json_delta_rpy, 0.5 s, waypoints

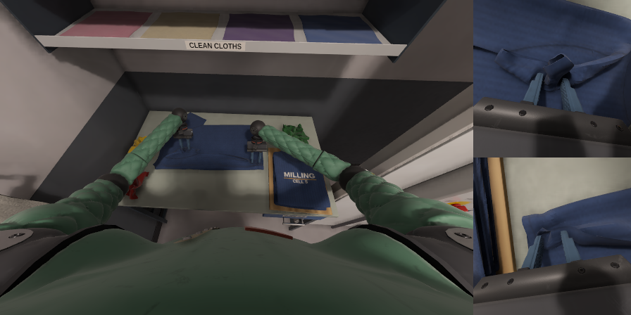R 627 -118 822, -47 0 -88, 1 100 -1, 33. L 727 331 822, -47 0 -88, 1 100 -1, 33. Base. Head 0 58. Camera 134 1 1663, 52 0 -85, 0 -100 0

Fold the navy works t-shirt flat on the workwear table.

{"right": {"position": {"x": -0.8, "y": -10.3, "z": -0.8}, "rotation": {"roll": -0.1, "pitch": 0.1, "yaw": 0.0}, "grip": 0.49}, "left": {"position": {"x": -0.8, "y": 4.8, "z": 0.1}, "grip": 0.49}, "head": {"pan": -0.1, "tilt": -0.1}}
